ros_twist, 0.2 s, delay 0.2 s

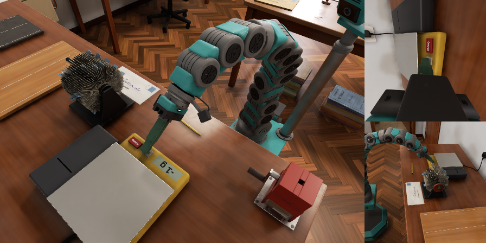R 658 -106 938, 73 -8 -68, -68 8 -73, 0. Camera 833 139 1407, -50 -38 -78, -63 77 2

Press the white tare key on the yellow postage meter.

twist: {linear: {x: -0.115, y: -0.071, z: 0.102}, angular: {x: -0.01, y: 0.00, z: -0.04}}
gripper: {position: 0.000}
